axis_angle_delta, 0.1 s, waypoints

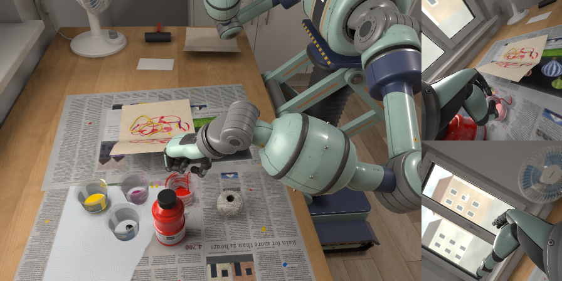R 573 21 1134, 54 82 17, 83 -55 5, 96, tips 15 -12 123, 21 106 124, 4 106 125, -13 107 122. L 504 416 830, 2 -1 -100, -86 51 -3, 5, tips 17 -33 107, 18 -61 108, 6 -43 75, -10 -40 66. Camera 506 858 1358, -8 -71 -70, -100 8 3

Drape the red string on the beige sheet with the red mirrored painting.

right position: 0.0 0.0 0.0; rotation: -0.17 -0.98 -0.07 0.1
left position: 0.0 -0.5 -0.9; rotation: 0.05 -1.00 -0.04 0.1; gripper: 0.5; thumb: 0.0 0.0 0.0; index: 0.0 0.1 0.0; middle: 0.0 0.1 0.0; ring: 0.1 0.0 0.0
